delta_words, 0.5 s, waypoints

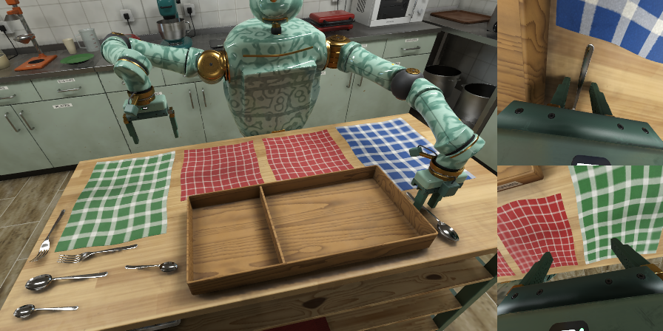R -310 423 679, 0 100 0, -98 0 -20, 110. L 467 585 503, -1 100 0, 98 1 19, 37. Base. Camera 606, -4 63 77, 100 6 0

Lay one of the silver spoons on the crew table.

R right 0 L down 12 away 1
